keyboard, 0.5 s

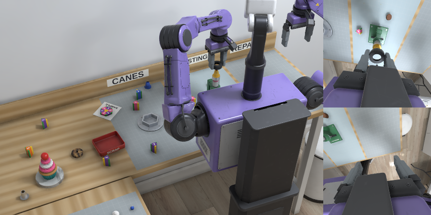R 518 1070 1645, 0 100 0, 94 0 33, 94. L 205 1173 1635, 0 100 0, 91 0 41, 44. Base. Camera 1377, -1 65 76, 100 2 0

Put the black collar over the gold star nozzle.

L> f16 x12
